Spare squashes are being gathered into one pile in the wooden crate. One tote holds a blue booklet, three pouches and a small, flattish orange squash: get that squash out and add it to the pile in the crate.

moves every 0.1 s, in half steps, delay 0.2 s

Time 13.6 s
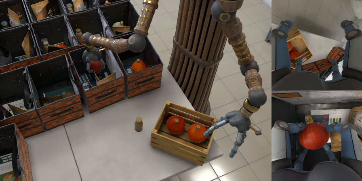C552 R429909631502600504460505408092t500437678i553501677m500549676r440504678e512803574 L617846439456584469513471405195t500610679i610500679m500390679r390500679e675833551

R508430486500500523500t500534490m502473490r541486485e560476467
R506430475497504523500e557470467
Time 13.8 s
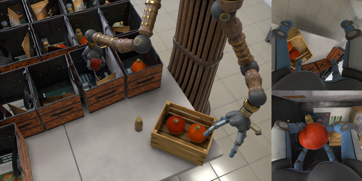C552 R429901630493600506461503408092t500437678i553501677m500549676r440504678e519801570 L617846439456584469513471405195t500610679i610500679m500390679r390500679e675832551

R504428463491508521500e552460465
R501428446484512521500t500533490m502474490r541485484e544450465
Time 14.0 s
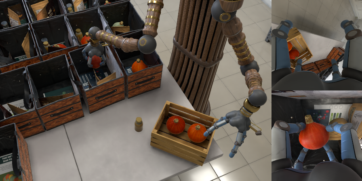C552 R430896629486599506461500408092t500437678i553501677m500549676r440504678e522800569 L617846439456584469513471405195t500610679i610500679m500390679r390500679e675833551

R499434436481516518500e535444465
R498446437481516511500e523444468
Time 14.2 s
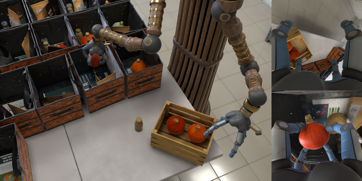C552 R430888624478598503458493409092t500437678i553501677m500549676r440504678e528795565 L617846439456584469513471405195t500610679i610500679m500390679r390500679e675833551

R497460446483514507500e512452477
R497474463489508504500r541484484e507464484
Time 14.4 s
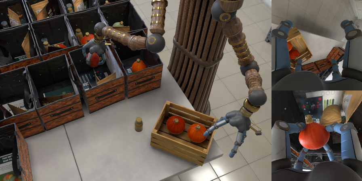C552 R430879615470595496453481414093t500437678i553501677m500549676r440503678e534786560 L617846439456584469513471405195t500610679i610500679m500390679r390500679e675833551

R499484478492504502500
R499492491t500532491m503475491r541483484
